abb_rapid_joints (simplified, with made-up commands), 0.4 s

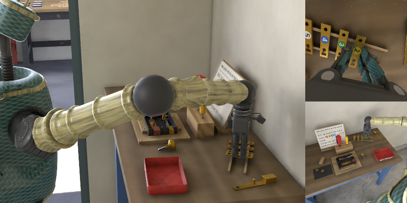R joints 146 55 25 96 -62 -73 66, 723 -508 44, 1 0 -100, -72 -70 -1, 24. Torso joints 464. Base. Camera -382 -1690 852, 49 79 -36, 85 -53 0
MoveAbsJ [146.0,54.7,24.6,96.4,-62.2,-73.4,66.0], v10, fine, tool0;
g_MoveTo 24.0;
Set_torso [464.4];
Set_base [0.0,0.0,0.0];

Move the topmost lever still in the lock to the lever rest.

MoveAbsJ [144.8,55.0,24.6,96.8,-63.0,-72.2,66.4], v50, fine, tool0;
g_MoveTo 23.0;
Set_torso [463.5];
